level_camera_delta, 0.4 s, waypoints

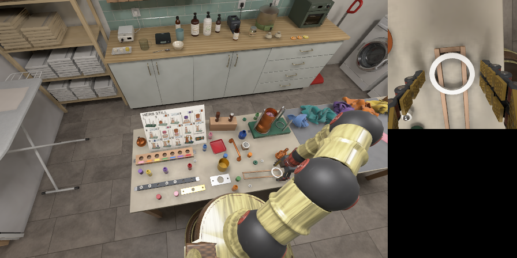R 553 1067 340, 0 100 0, 4 0 -100, 87. Base. Camera 1895, 0 84 54, 100 0 0

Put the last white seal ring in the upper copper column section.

R500500500500500500471 B500500500
